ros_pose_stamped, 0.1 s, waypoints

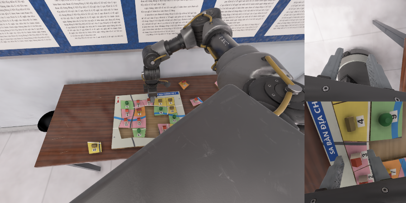R 464 -304 830, 0 0 -100, -87 50 -1, 44. L 396 504 878, 0 -1 -100, 60 -80 0, 44. Base. Head -37 57. Camera 107 -40 1472, 43 -32 -84, -60 -80 0
right_pose: {position: {x: 0.4642, y: -0.3039, z: 0.8302}, orientation: {x: -0.502, y: 0.865, z: -0.003, w: 0.001}}
right_gripper: {position: 0.0442}
left_pose: {position: {x: 0.3959, y: 0.5038, z: 0.8782}, orientation: {x: 0.950, y: 0.314, z: -0.002, w: 0.003}}
left_gripper: {position: 0.0443}
base: {forward: 0.0000, left: 0.0000, turn_left: 0.000}
head: {pan: -0.640, tilt: 0.999}

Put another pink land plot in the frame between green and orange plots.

right_pose: {position: {x: 0.3854, y: -0.4140, z: 0.8447}, orientation: {x: -0.559, y: 0.829, z: 0.001, w: 0.001}}
left_pose: {position: {x: 0.3950, y: 0.5034, z: 0.8790}, orientation: {x: 0.951, y: 0.311, z: -0.001, w: 0.000}}
base: {forward: 0.0000, left: 0.0000, turn_left: 0.001}
head: {pan: -0.624, tilt: 0.999}
